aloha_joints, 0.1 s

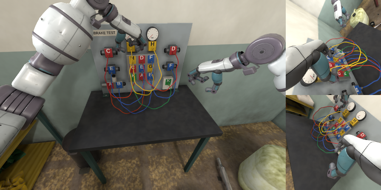R joints 86 67 -36 115 83 -68 -6, 708 -304 238, 12 2 -99, 71 70 10, 30, tips 24 23 135, 24 94 137, 9 54 93. L joints 109 24 -40 89 73 -88 -40, 853 30 373, 41 4 -91, -11 99 0, 31, tips 24 -23 135, 24 -94 137, 9 -54 93. Torso joints 315. Base. Head -3 38. Camera 255 -4 557, 79 -3 -62, -4 -100 0
[1.894, 0.414, -0.704, 1.559, 1.267, -1.533, -0.695, 0.26, 0.024, -0.023, 0.135, 0.024, -0.094, 0.137, 0.009, -0.054, 0.093, 1.497, 1.161, -0.634, 2.002, 1.454, -1.192, -0.098, 0.26, 0.024, 0.023, 0.135, 0.024, 0.094, 0.137, 0.009, 0.054, 0.093, 0.315, 0.000, 0.000, 0.000, -0.044, 0.665]

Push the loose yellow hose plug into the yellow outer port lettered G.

[1.815, 0.499, -0.667, 1.728, 1.248, -1.544, -0.496, 0.26, 0.024, -0.023, 0.135, 0.024, -0.094, 0.137, 0.009, -0.055, 0.092, 1.499, 1.160, -0.635, 2.002, 1.453, -1.195, -0.097, 0.26, 0.024, 0.022, 0.135, 0.024, 0.094, 0.137, 0.009, 0.054, 0.093, 0.314, 0.000, 0.000, 0.000, -0.044, 0.664]
